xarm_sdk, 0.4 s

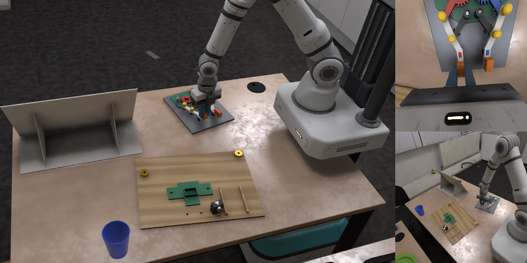R 441 -134 65, 0 0 -100, -97 -22 0, 15. Base. Camera 895 994 1076, -27 -69 -67, -95 30 6
arm.set_servo_cartesian([441.3, -133.6, 64.5, 180.0, -0.1, -77.2])
arm.set_gripper_position(116)
base.move(0.0, 0.0, 0.0)

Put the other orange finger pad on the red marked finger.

arm.set_servo_cartesian([440.7, -133.2, 53.2, 180.0, -0.1, -77.2])
arm.set_gripper_position(0)
base.move(0.1, 0.0, 0.0)
